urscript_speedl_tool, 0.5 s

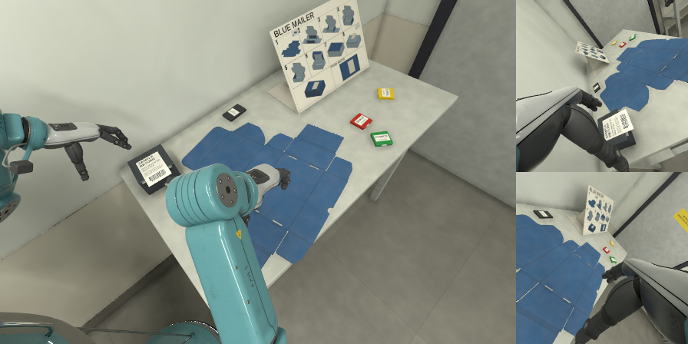R -34 448 236, 0 100 0, 63 0 78, 96, tips 15 -12 123, 21 106 124, 4 106 125. L -416 443 370, 0 100 0, -63 0 -78, 96, tips 15 12 123, 21 -106 124, 4 -106 125. Base. Camera 675, -8 82 57, 100 10 0

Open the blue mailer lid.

speedl(in_tool([0.000, 0.000, 0.000, 0.00, 0.00, 0.00]), a=5) # right
rq_move(0) # right
set_thumb([0.000, 0.000, 0.000]) # right
set_index([0.000, 0.000, 0.000]) # right
set_middle([0.000, 0.000, 0.000]) # right
speedl(in_tool([0.000, 0.000, 0.000, 0.00, 0.00, 0.00]), a=5) # left
rq_move(0) # left
set_thumb([0.000, 0.000, 0.000]) # left
set_index([0.000, 0.000, 0.000]) # left
set_middle([0.000, 0.000, 0.000]) # left
set_base([0.034, -0.228, 0.413])
